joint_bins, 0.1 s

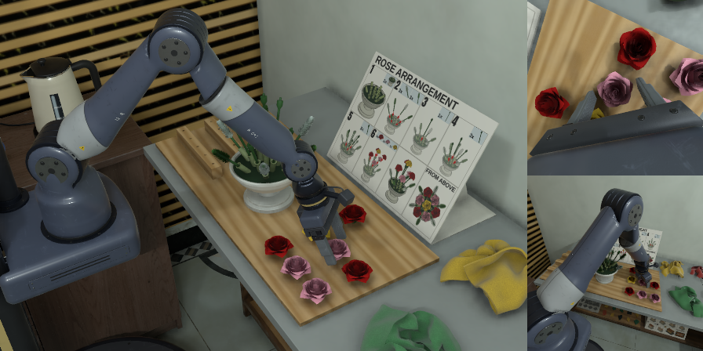R joints 32 54 83 -14 24 28, 523 -311 861, 23 -26 -94, -74 -67 1, 76. Torso joints 543. Base. Camera -77 -1223 1841, 35 73 -58, 88 -47 -6

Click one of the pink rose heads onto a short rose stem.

128 129 128 127 128 128 83 128 128 128 128
